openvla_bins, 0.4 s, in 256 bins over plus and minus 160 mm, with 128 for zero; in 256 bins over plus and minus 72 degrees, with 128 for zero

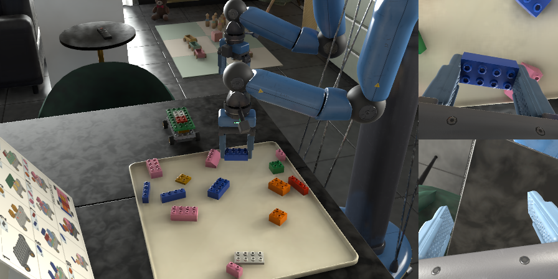R 83 -223 1667, 0 84 54, 70 38 -60, 94. L 73 35 1314, 1 85 53, -100 -1 4, 62. Base. Camera 1542, -1 -85 -53

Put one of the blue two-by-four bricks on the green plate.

128 128 128 128 128 128 255 75 87 164 128 114 119 142 128 128 128
